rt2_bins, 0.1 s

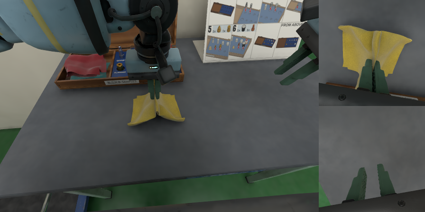R 461 -323 142, 18 8 -98, 98 -1 18, 22. L 479 -10 79, 0 0 -100, 0 100 0, 2. Base. Head -4 53. Camera 231 -5 354, 60 -4 -80, -7 -100 0

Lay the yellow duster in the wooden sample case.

0 128 128 128 128 128 128 204 128 128 135 128 128 128 253 128 128 128 128 128
